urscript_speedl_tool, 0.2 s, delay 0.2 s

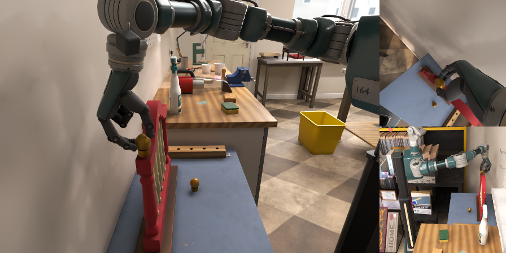R -100 201 398, 43 89 16, -87 46 -18, 23, tips 14 29 124, 24 67 126, 5 66 125, -10 43 56, -22 41 51. Base. Camera 1295, -1 41 91, 100 1 0

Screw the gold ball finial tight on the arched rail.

speedl(in_tool([-0.004, -0.003, -0.003, 0.14, 1.03, 1.93]), a=5)
rq_move(234)
set_thumb([0.000, 0.000, 0.000])
set_index([0.000, 0.000, 0.000])
set_middle([0.000, 0.000, 0.000])
set_ring([0.000, 0.000, 0.000])
set_little([0.000, 0.000, 0.000])
set_base([0.000, 0.000, 0.00])
